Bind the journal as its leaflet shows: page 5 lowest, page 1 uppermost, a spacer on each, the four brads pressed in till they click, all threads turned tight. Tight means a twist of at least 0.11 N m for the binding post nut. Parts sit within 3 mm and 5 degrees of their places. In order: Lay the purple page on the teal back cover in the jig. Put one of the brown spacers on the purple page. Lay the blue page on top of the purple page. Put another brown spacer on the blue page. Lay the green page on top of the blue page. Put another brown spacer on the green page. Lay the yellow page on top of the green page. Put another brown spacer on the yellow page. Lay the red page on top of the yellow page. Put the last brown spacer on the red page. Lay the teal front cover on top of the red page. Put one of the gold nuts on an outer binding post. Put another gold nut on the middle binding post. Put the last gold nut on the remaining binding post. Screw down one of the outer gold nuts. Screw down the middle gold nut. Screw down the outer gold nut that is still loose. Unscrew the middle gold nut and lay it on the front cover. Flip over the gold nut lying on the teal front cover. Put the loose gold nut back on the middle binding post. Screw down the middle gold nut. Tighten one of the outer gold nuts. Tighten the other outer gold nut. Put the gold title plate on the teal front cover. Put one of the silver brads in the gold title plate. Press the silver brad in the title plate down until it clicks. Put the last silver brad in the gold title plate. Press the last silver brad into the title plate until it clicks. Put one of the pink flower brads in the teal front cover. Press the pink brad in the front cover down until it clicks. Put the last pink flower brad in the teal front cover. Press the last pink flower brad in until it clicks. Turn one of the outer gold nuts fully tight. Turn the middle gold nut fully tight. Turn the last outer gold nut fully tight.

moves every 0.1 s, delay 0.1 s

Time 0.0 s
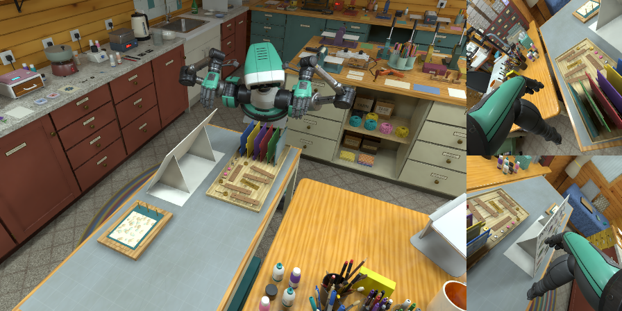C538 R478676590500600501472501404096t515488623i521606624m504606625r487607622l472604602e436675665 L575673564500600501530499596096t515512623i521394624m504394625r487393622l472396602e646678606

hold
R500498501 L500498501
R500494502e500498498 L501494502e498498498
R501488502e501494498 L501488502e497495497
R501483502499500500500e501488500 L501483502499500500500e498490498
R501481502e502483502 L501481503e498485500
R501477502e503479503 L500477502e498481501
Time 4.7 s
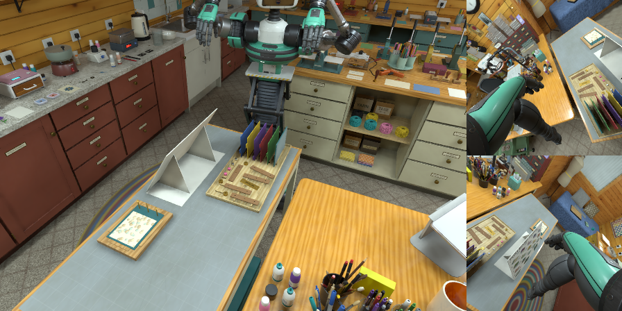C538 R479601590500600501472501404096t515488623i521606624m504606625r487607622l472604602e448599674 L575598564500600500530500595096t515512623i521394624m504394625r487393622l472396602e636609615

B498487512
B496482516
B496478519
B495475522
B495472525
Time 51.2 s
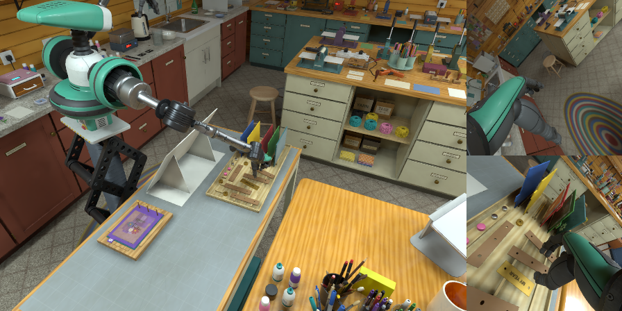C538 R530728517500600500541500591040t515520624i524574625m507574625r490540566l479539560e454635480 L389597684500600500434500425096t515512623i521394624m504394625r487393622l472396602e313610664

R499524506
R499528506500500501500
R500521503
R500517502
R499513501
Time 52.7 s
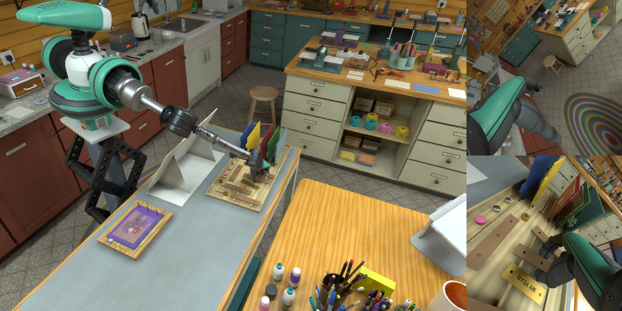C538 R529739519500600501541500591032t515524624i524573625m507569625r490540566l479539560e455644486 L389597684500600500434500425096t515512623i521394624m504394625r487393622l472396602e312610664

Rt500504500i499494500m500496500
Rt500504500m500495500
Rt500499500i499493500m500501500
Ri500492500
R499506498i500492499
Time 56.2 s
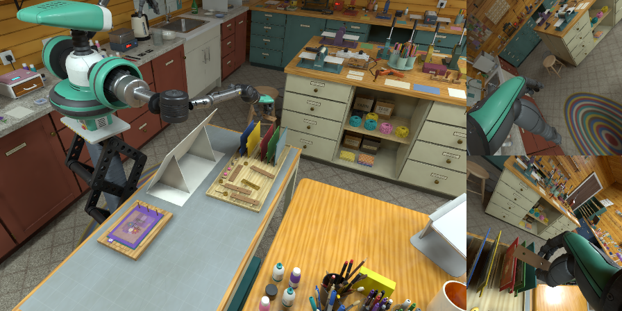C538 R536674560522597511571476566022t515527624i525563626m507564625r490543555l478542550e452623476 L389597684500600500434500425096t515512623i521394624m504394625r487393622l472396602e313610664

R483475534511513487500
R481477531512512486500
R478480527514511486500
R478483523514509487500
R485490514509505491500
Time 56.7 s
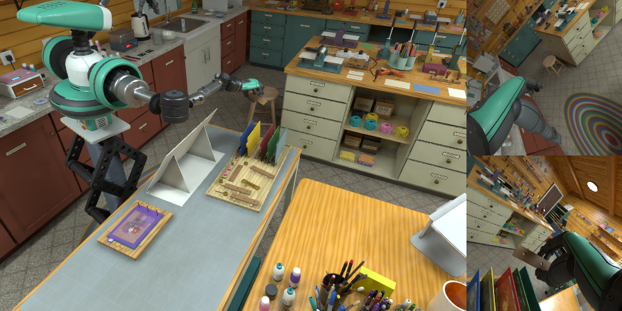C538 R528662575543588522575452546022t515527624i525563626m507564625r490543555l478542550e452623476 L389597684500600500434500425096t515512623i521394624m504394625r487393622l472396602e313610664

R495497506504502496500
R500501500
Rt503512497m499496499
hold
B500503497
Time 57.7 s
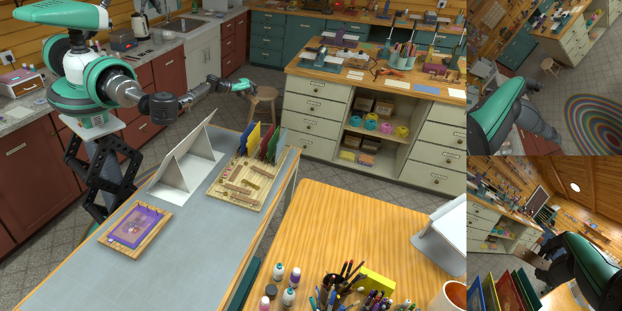C538 R519660572552582523575443532022t516527624i525563626m506564625r490543555l478542550e442623476 L391597687499600500429500430096t515512623i521394624m504394625r487393622l472396602e312610671

B501554449
B501551451
R503503499 B501545457
B500535466
B500522478
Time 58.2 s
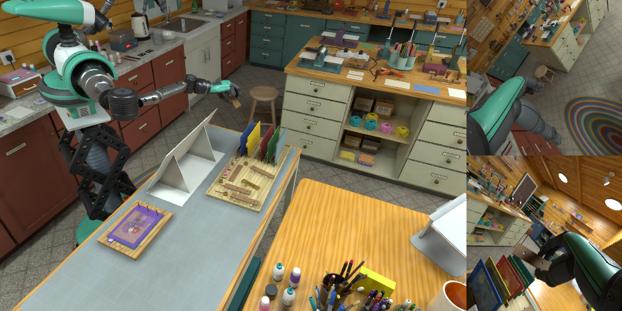C538 R502659563556582515579443521022t516527624i525563626m506564625r490543555l478542550e409623479 L393597696500600500419500441096t515512623i521394624m504394625r487393622l472396602e314610693

hold
hold
hold
hold
hold
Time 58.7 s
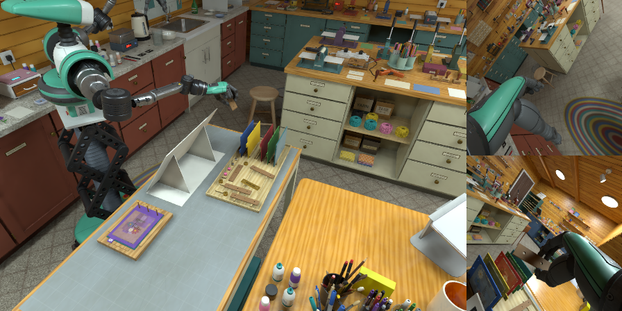C538 R498659560556582513580443518022t516527624i525563626m506564625r490543555l478542550e402624480 L395597697500600500417500444096t515512623i521394624m504394625r487393622l472396602e316610698

hold
hold
hold
hold
hold
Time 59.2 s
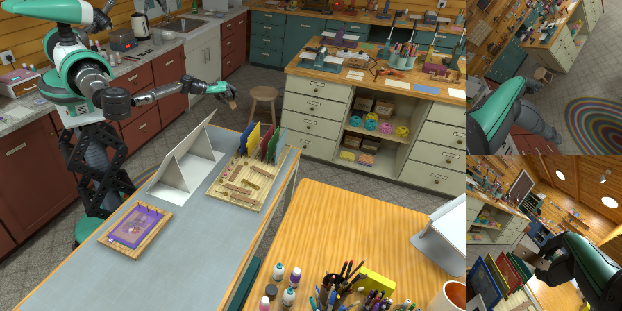C538 R498659561556582512580443518022t516527624i525563626m506564625r490543555l478542550e402623480 L394597698500600500417500444096t515512623i521394624m504394625r487393622l472396602e315610698

R500499499499500501500t501512497
R498489497497500507500
R495479493494499514500
R491475489492497518500
R487478485492495520500
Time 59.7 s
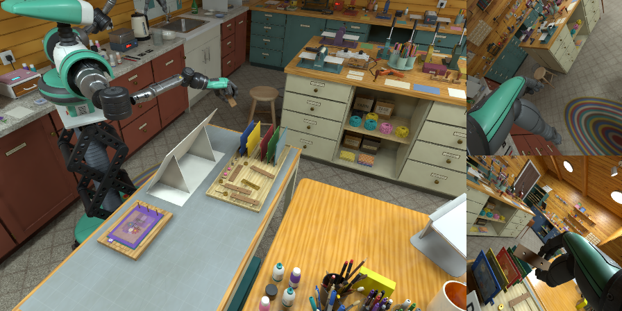C538 R497654558546589508586454521022t515527624i525563626m506564625r490543555l478542550e402623480 L394597698500600500417500444096t515512623i521394624m504394625r487393622l472396602e316610698

R482483482494493520500
R479486479495491519500
R475490475495489518500
R473492470496488517500
R472498464497487516500
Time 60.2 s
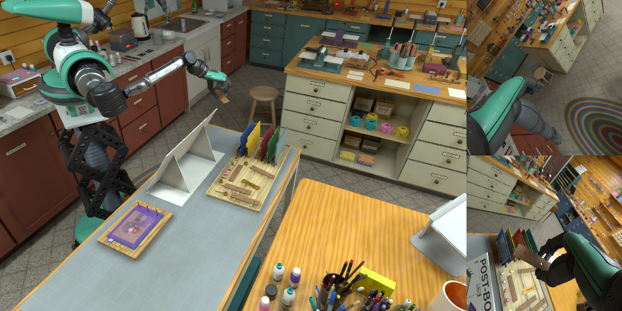C538 R486646547515599501591485538022t515527624i525563626m506564625r490543555l478542550e398618478 L395597697500600500417500444096t515512623i521394624m504394625r487393622l472396602e316610698

R473503458497485513500
R477505452496482509500
R480505448496480505500
R482506446496480503500
R481508445496480503500
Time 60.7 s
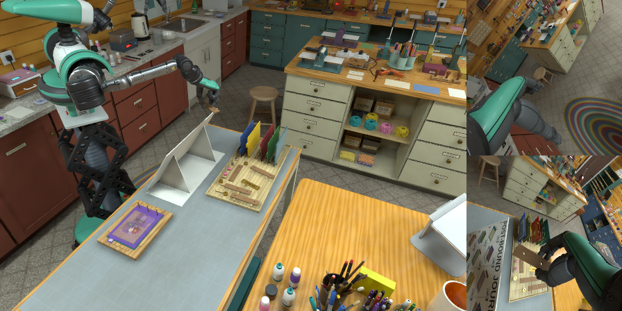C538 R474647525500600496578502563022t515527624i525563626m506564625r490543555l478542550e384609472 L394597697500600500417500444096t515512623i521394624m504394625r487393622l472396602e316610698

R480511445497481504500
R479512446498482505500
R478514447498483506500
R478514448498484506500
R477516448499486507500
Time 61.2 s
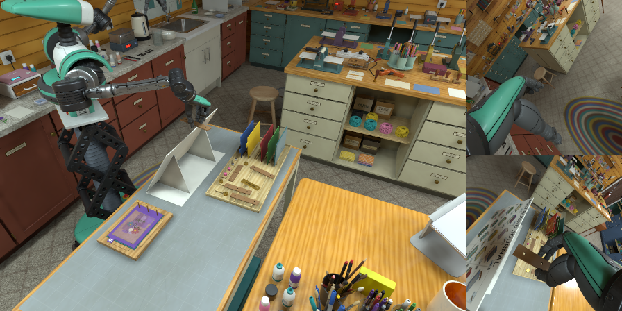C538 R465652497495600492554509584022t515527624i525563626m506564625r490543555l478542550e375609468 L394597697500600500417500444096t515512623i521394624m504394625r487393622l472396602e316610698

R475518449500487508500
R474520451501489509500
R473521452501490509500
R472523454502492510500
R470526456502493510500
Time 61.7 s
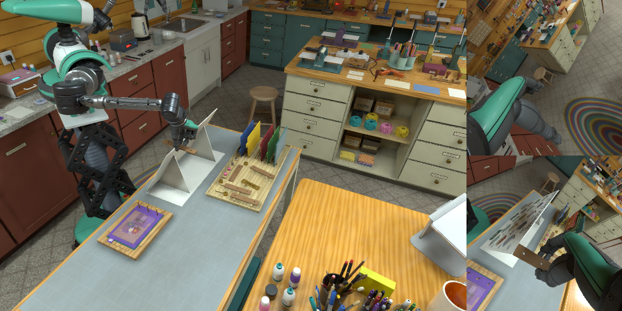C538 R452660472484598491535514593022t515527624i525563626m506564625r490543555l478542550e373611468 L394597697500600500417500444096t515512623i521394624m504394625r487393622l472396602e316610698

R469529460503495510500
R467532463503496510500
R466536468504499509500
R465540475505501507500
R465544484505503503500
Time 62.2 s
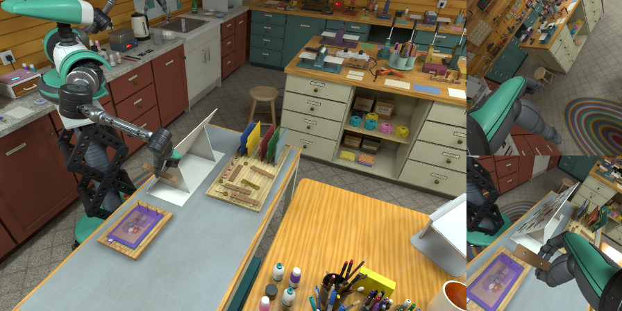C538 R438674454470595495527513596022t515527624i525563626m506564625r490543555l478542550e376615468 L395597697500600500417500444096t515512623i521394624m504394625r487393622l472396602e316610698

R466547493504505500500
R469550505502506495500
R473550515501507491500
R478549524500506487500
R483548530498506484500e454505499
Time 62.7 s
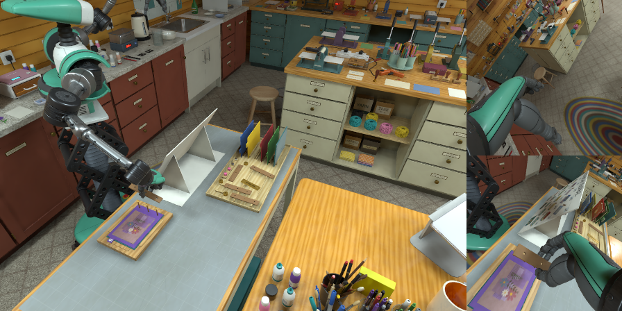C538 R421700454475597504536505593022t515527624i525563626m506564625r490543555l478542550e364619465 L395597697500600500417500444096t515512623i521394624m504394625r487393622l472396602e316610698

R487548535496505482500e454506502
R490544534496505482500e458509504
R494529523498503488500
R498512509
R500502501500500499500
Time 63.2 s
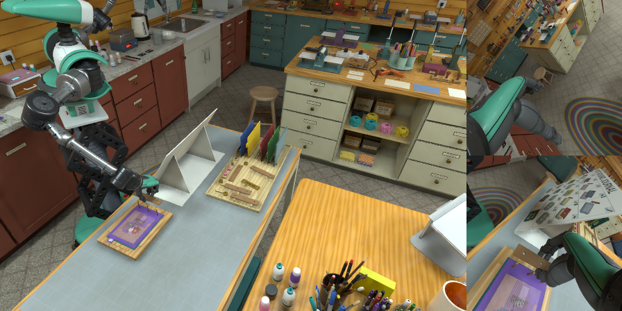C538 R416718467499600501544499590022t515527624i525563626m506564625r490543555l478542550e345624465 L394597697500600500417500444096t515512623i521394624m504394625r487393622l472396602e316609698

hold
hold
R499504494496503497500
R497507489494505495500
R496508489494505496500
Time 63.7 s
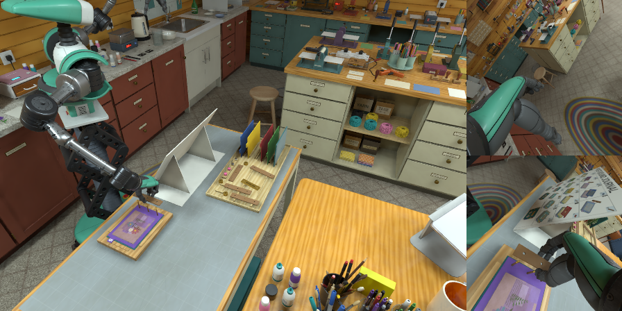C538 R416719466502600498546501589022t515527624i525563626m506564625r490543555l478542550e344624465 L395597697500600500417500444096t515512623i521394624m504394625r487393622l472396602e315610698

R498508494
R500506498498501499500
hold
hold
hold
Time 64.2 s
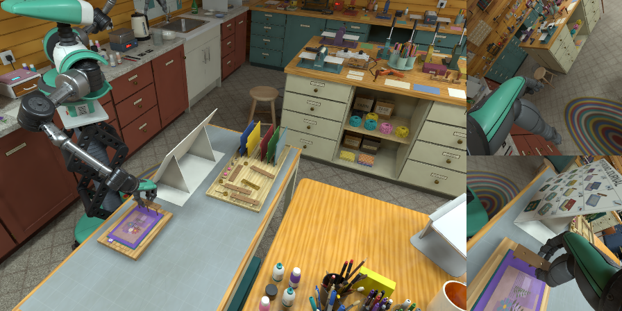C538 R416722464505600493549503587022t515527624i525563626m506564625r490543555l478542550e341625466 L395597697500600500417500444096t515512623i521394624m504394625r487393622l472396602e315610698

hold
hold
R500501499
hold
R500501499
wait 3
R499502501501500500500
R499503501i498492498m500495498
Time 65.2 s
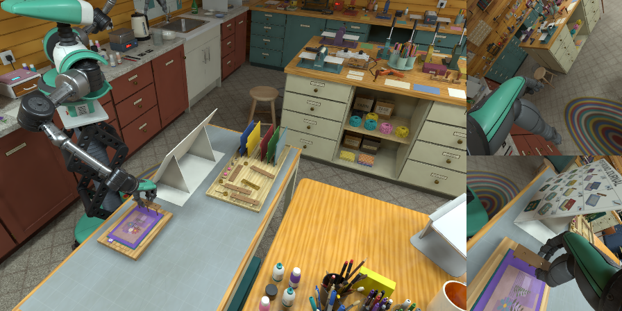C538 R416722463505600493549503587022t515527624i525563626m506564625r490543555l478542550e341625466 L394597697500600500417500444096t515512623i521394624m504394625r487393622l472396602e315609698

R499505501501500500500
R500506501
R500506501
R500506500
hold
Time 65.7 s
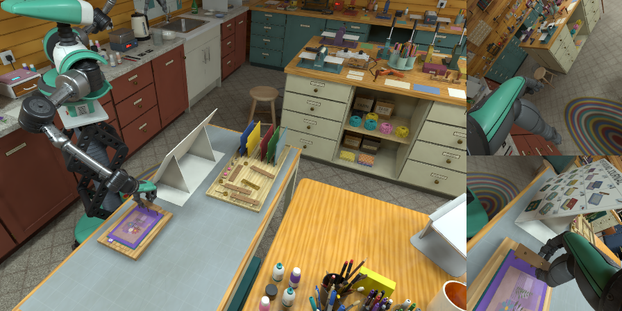C538 R415724464505600495549502587022t514527624i524562626m506564625r490543555l478542550e341626466 L394597697500600500417500444096t515512623i521394624m504394625r487393622l472396602e315609698

hold
hold
R500496500
R501491502
R505486510
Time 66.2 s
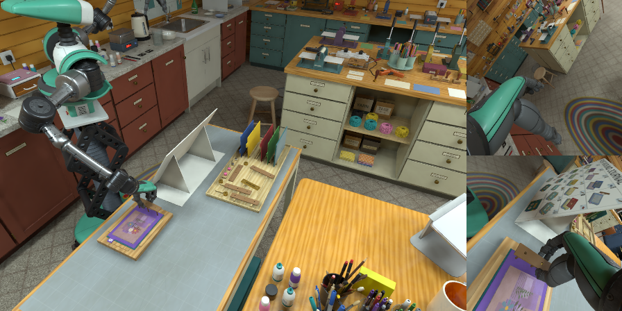C538 R415723464505600494549502587022t515527624i524563626m506564625r490543555l478542550e341626466 L394597697500600500417500444096t515512623i521394624m504394625r487393622l472396602e315610698

R508486516
R507490514
R503497506
hold
hold
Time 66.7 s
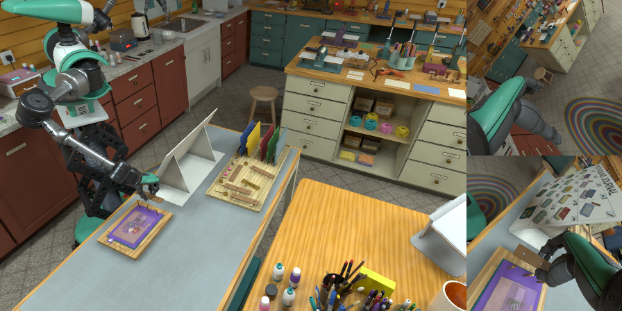C538 R418718469505600494549502587022t515527624i524563626m506564625r490543555l478542550e341622466 L395597697500600500417500444096t515512623i521394624m504394625r487393622l472396602e315609698

hold
R497505492499500500500
R494508486497500500500
R493511486
R495510491498500500500
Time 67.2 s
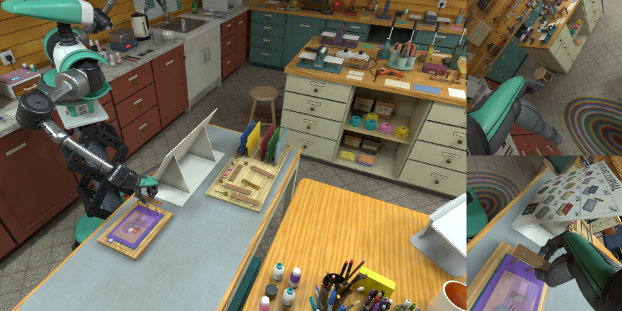C538 R416720465505600492549504587022t515527624i524563626m506564625r490543555l478542550e341623466 L395597697500600500417500444096t515512623i521394624m504394625r487393622l472396602e316610698

R498507496
R500503498
hold
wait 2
R500502501
R500503501500500499500
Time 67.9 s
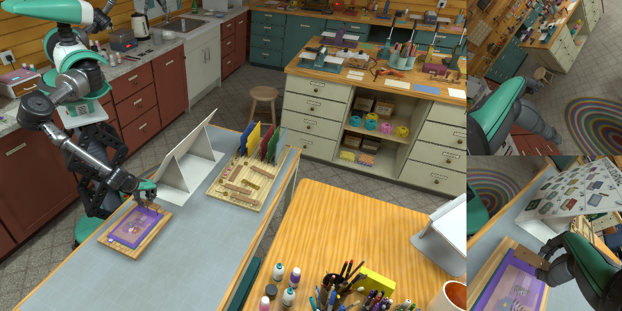C538 R416722464505599491549505587022t515527624i524563626m506564625r490543555l478542550e341624466 L394597697500600500417500444096t515512623i521394624m504394625r487393622l472396602e315609698

R500504501
R500505500
R500506500
R500506500e504497499
R500505500e504496499
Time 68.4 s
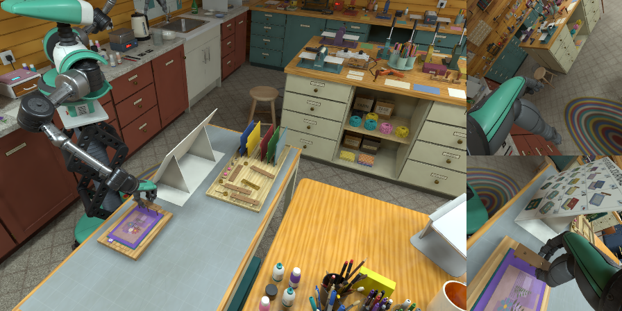C538 R416723464506599491549505587021t515527624i524562626m506564625r490543555l478542550e341626466 L394597697500600500417500444096t515512623i521394624m504394625r487393622l472396602e316609698

Re500498500
hold
hold
hold
R500512500
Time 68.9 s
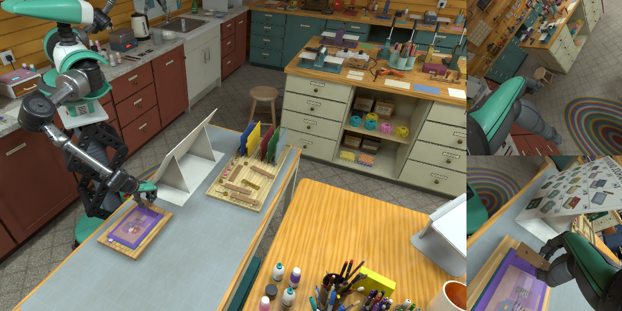C538 R416724464506599491549505587021t515527624i524562626m506564625r490543555l478542550e341625466 L394597697500600500417500444096t515512623i521394624m504394625r487393622l472396602e315609698

R500522500
R500524500t501513497i499495499
R501517501i500498499
R500509500t500501500i500502500m500502501r500499502l500499501
Rt499491502i501510501m500508502r500498506l501498505
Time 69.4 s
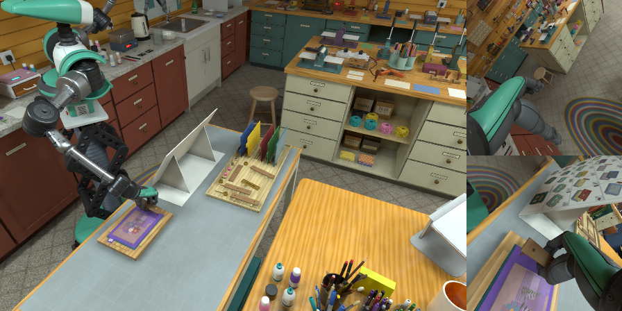C538 R416732463506599491549505587006t516537622i523555624m506559623r490543555l478542550e343631466 L394597697500600500417500444096t515512623i521394624m504394625r487393622l472396602e315610698

R499501500t499486502i501516502m500511502r500499506l501498508
R499501499i501513501m500509501r500498508l501499504
Rr500499505l500500502
Rt500495501l500500502
Rt500494501m500501500r500500501
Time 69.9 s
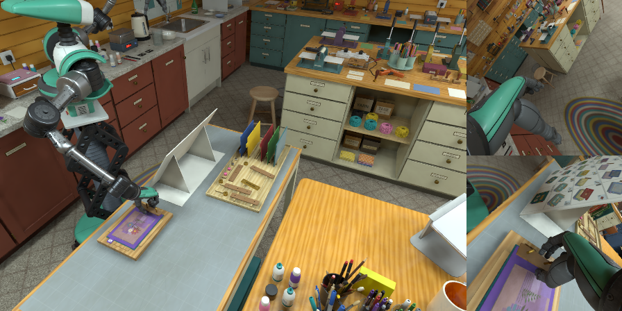C538 R415732464506599491549505587029t515526624i524570626m506570625r490540564l478540557e343631466 L394597697500600500417500444096t515512623i521394624m504394625r487393622l472396602e315609698

hold
Rt500493501
Rt500490501i500502500m500502500l501499501
R499501498t500489501
R498501497t499488501
hold
Rt500501500
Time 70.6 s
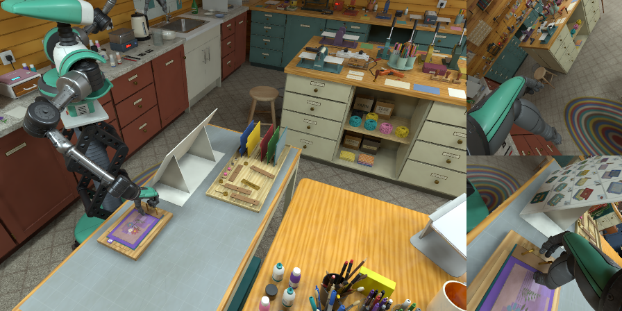C538 R415732463506599491549505587039t515519625i524573625m506573625r490540566l479539560e343631466 L395597697500600500417500444096t515512623i521394624m504394625r487393622l472396602e315609698

Rt500505499
R500495500t500506499
R500483500
R500474499
R501470500e493476501
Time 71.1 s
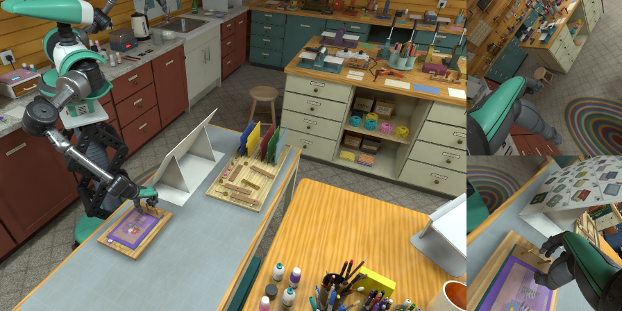C538 R415729463506599491549505587039t515520624i524573625m506573625r490540566l479539560e342629466 L395597697500600500417500444096t515512623i521394624m504394625r487393622l472396602e315609698

R500477500
R500488500
hold
hold
hold
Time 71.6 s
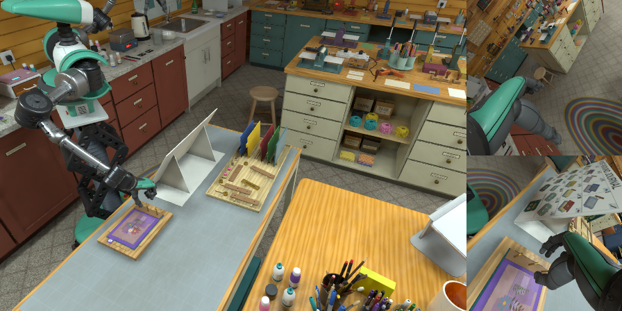C538 R415719463506599491549505587038t515520624i524573625m506573625r490540566l479539560e340623466 L394597697500600500417500444096t515512623i521394624m504394625r487393622l472396602e315609698

R513490492505505502500t500502500i500497500m500497500
R526478484510511504500t500507500i500495500m500492500
R536473483513515506500t500510500i500495500m500495500
R536477487513515506500t500504500i500495500m500495500
R537479494512515506500t500503500i500495500m500496500e526506497
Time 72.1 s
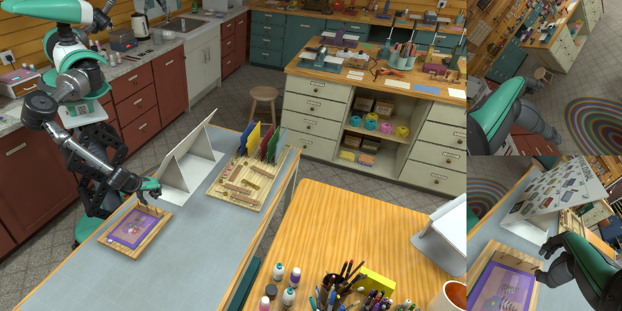C538 R423712459501600502559498581027t515526624i524569625m506567625r490540566l479539560e346624465 L394597697500600500417500444096t515512623i521394624m504394625r487393622l472396602e315609698

R537480501510516507500t501500500i500499500m500499500e523506498
R537481509509516508500t501506499i499497499m500498499r500500499l500501499e520506499
R538481514508517508500t500499500i500499500m501500500r500500501l500501500e517502500
R539482519507517507500t500502500i500497500m500498500r500500499e519494500
R539483525506517508500t499499501i500499501m500499501r500500501l500500501
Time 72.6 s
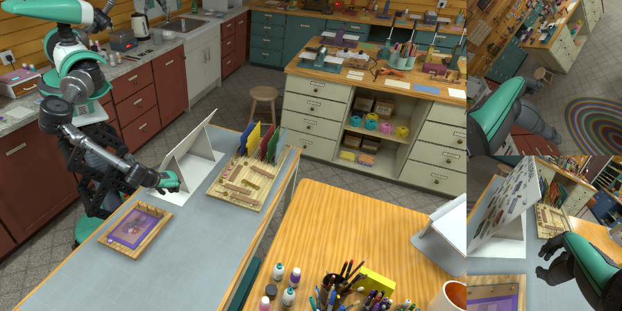C538 R442702461491597521579494561019t516531624i523564625m506564625r490540566l479539559e358627464 L394597697500600500417500444096t515512623i521394624m504394625r487393622l472396602e316610698

R539484532505517508500t500502500i500499500m500499500r500501500l500499500
R539485536504517508500t499500500r500500501
R538487539504517508500
R537489542503517507500t500499500i500501500
R536490543502516507500
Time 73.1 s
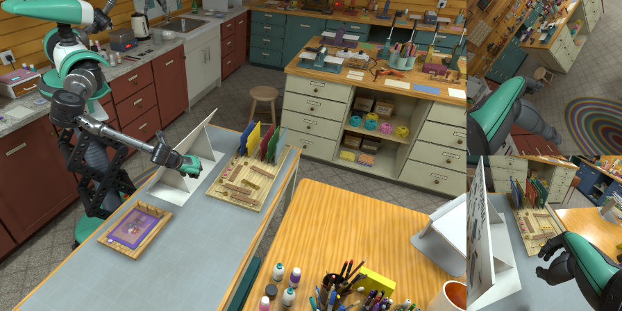C538 R460693478485593533593503535018t515530624i524563625m507563625r490540566l478539560e369620466 L394597697500600500417500444096t515512623i521394624m504394625r487393622l472396602e316610698

R534491544501515506500
R533493545501515506500
R533494546501515506500
R532495547500514505500
R532496548500514505500
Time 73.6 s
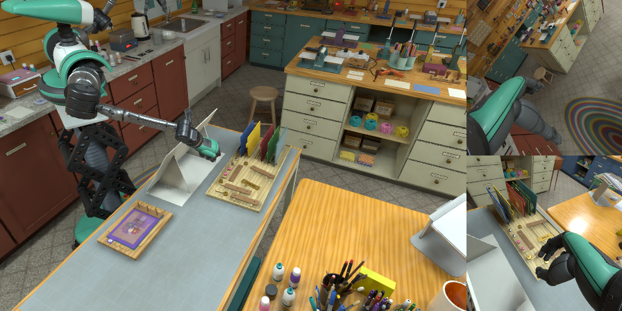C538 R477689501483590539598514510019t515530624i524564625m507563625r490540567l478539560e382615470 L394597697500600500417500444096t515512623i521394624m504394625r487393622l472396602e316610698

R531499549499514505500
R531501548499514504500
R531502548499513503500
R531504548499513503500
R531507547498513503500
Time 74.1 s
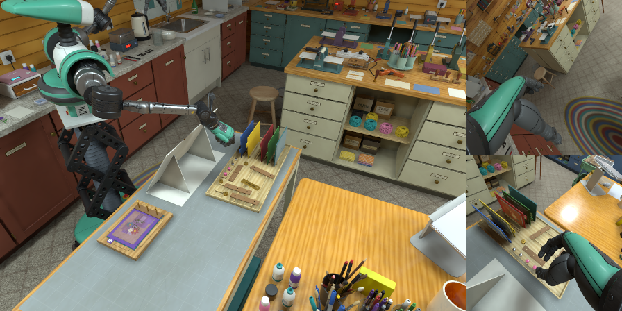C538 R492688526485590541597522488019t515530624i524564625m507563625r490540567l478539560e398621477 L395597697500600500417500444096t515512623i521394624m504394625r487393622l472396602e316610698

R531510547498513503500
R530514546498512502500
R530519544498511501500
R529526541498510500500
R526531535498508500500
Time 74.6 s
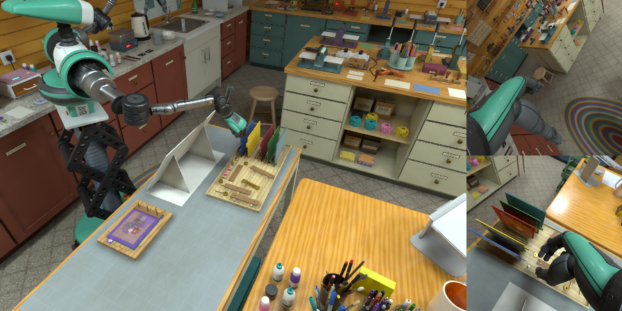C538 R507693549488590542591526468019t515530624i524564625m507563625r490540567l478539560e415637495 L395597697500600500417500444096t515512623i521394624m504394625r487393622l472396602e316610698

R516523522498505500500
R507510508
hold
hold
hold
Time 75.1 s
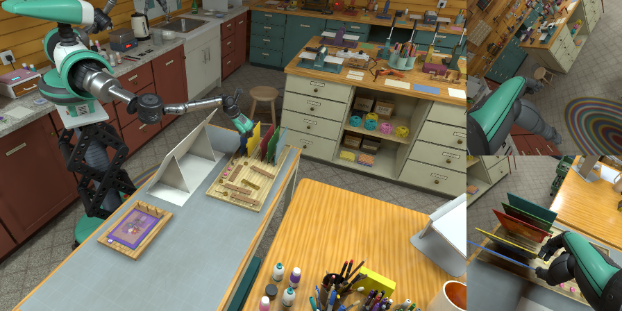C538 R514702559491591541588526460019t515530624i524564625m507563625r490540567l478539560e421643508 L395597698500600500417500444096t515512623i521394624m504394625r487393622l472396602e316610698

hold
R497511507
R493520512501499499500
R493523514
R496519510
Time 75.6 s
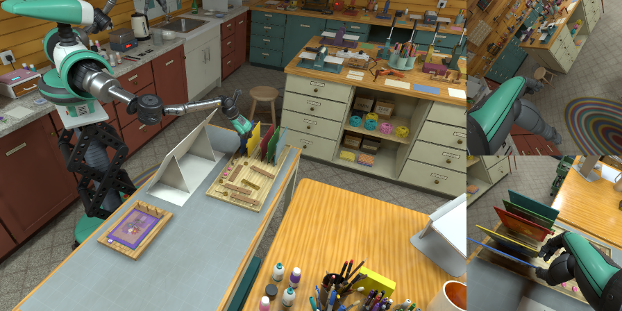C538 R512705561492591541588526461019t515530624i524564625m507563625r490540567l478539560e421644508 L395597697500600500417500444096t515512623i521394624m504394625r487393622l472396602e316610698

R498517508
R499516506e503501506
R500511505
hold
hold
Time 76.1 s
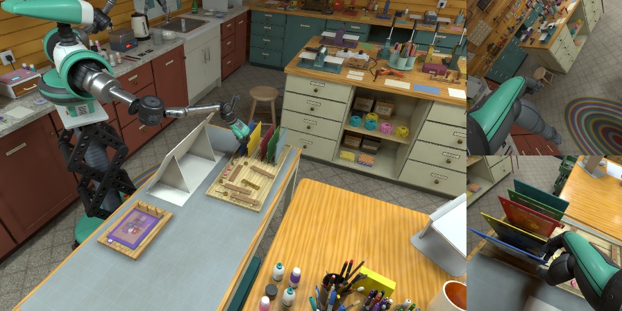C538 R511713565492591542589526462019t515530624i524564625m507563625r490540567l478539560e421647511 L395597697500600500417500444096t515512623i521394624m504394625r487393622l472396602e316609698

Rt500502500i500497500m500498500
Rt500504500i500495500m500495500
Rt500504500i500495500
Rt500504500i500494500m500495500
Rt500504500i500495500m500501500
